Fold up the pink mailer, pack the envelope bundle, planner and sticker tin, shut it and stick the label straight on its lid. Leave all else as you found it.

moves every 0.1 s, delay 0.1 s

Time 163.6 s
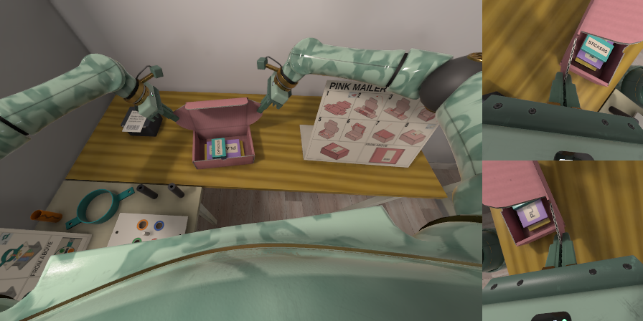C562 R515607360455589509516498599002e595543310 L441607352541589521542502409002e381550278 E492562

R496501491502519501500 L507501491500480500500
R496501490502519501500 L507501491500481500500
R496501490502519501500 L507501492501481500500
R495501491503519501500 L507501492501481500500
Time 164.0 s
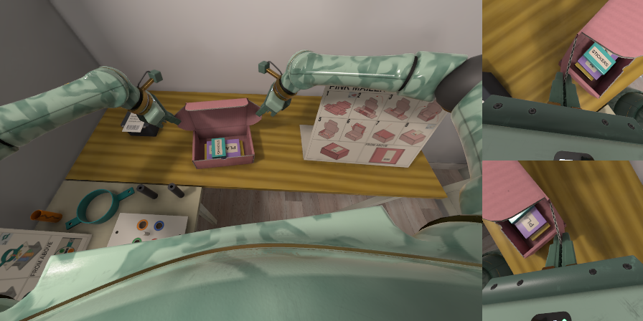C562 R514608356459588523543496590002e598541308 L443607349534587535566504425002e378550274 E492562

R495502491503519502500 L507501492501481500500
R495502491503518502500 L508501492502482500500
R494502491504518502500 L508502492502482499500
R494503491504518502500e493506503 L508502493502482499500
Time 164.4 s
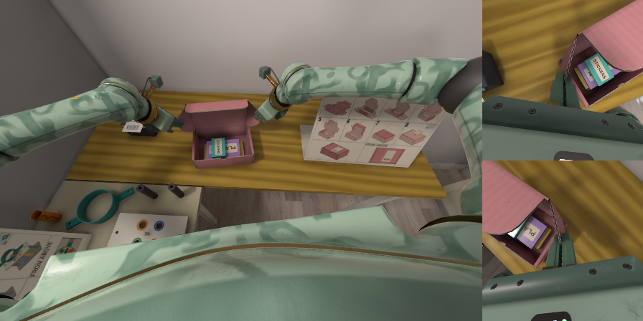C562 R512608352465586538566494575002e597543308 L445607346524585547584506446002e378552273 E492562

R494503491504518503500 L508502493503482499500
R494504491505518503500 L508503493503482499500
R494504492505518503500 L508503494504482498500
R493504493505518504500 L508503494504482498500
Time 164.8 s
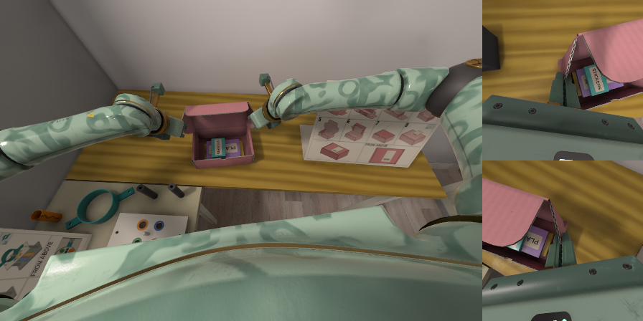C562 R510609349474582551584493554002e593547310 L448609343512581557595506471002e381557274 E492562

R493505493505518504500 L508503495504482498500
R493505493505518504500 L509503496504482497500e515513510
R493505494505517505500 L508503496504482497500e517514510
R494505495505517505500 L508503496505482497500e518516508
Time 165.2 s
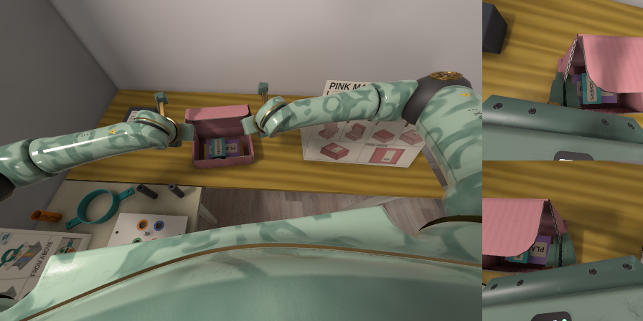C562 R507610346485577562596496529002e586554311 L451610341499576565600503497002e387563277 E492562

R495508494508515506500 L507505495508485498500
R496510492512512506500 L506508494512488498500
R498513490515506504500e490525493 L504510491515493500500
R500514490517502503500e494524491 L502512490516497502500
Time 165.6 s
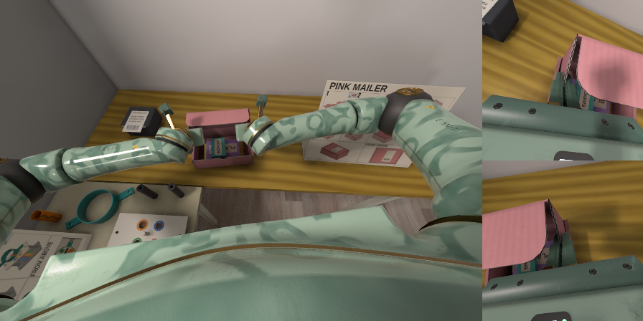C562 R505613343492566575600501509002e580563310 L454613339488566575598497518002e392572275 E492562

R502516490518500503500e496524489 L502513491517500503500
R502517491519500503500e494525487 L501514491518500503500
R502517492519500503500 L501515492518499503500
R501516493517500502500 L501514494516499503500
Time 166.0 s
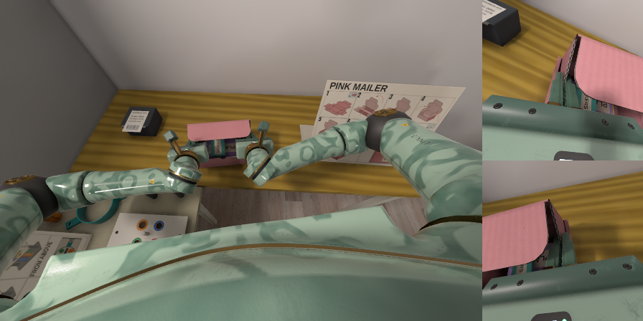C562 R506618340490543590599503510002e578573305 L455618335486542589598496517002e394580270 E492562

R501511495510501501500 L501508496509500502500
L500502499502500501500
R501502499499500500500
L500500500
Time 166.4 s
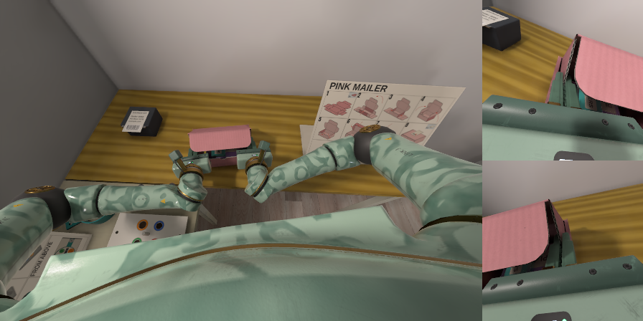C562 R506621339490531595600503509002e577577302 L455621334485531594598496517002e395582268 E492562

hold
R500502499500500500540
R500502499500500500540
R500500500500500500540
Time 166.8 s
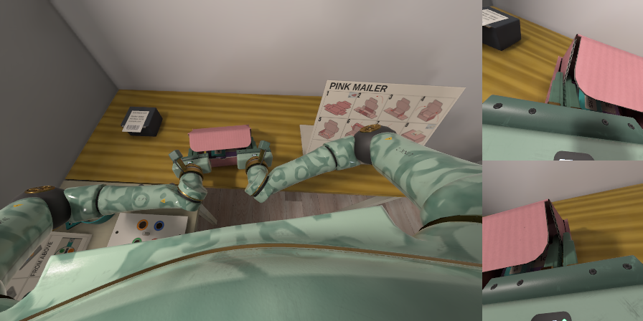C562 R506622338490531595599503510035e577577302 L455621334485532594598496517002e395582268 E492562

R501500500499500500528
hold
hold
R500499497
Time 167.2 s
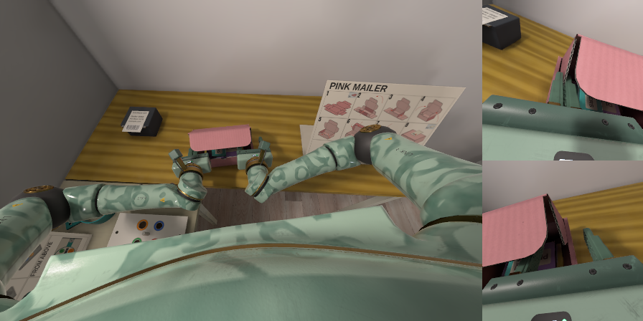C562 R506622338490532594599503510070e577577302 L455621334485532594598496517002e395582268 E492562

R502496488501499499500
R505493479501497497500
R506491474501496497500
R509492476500496496500
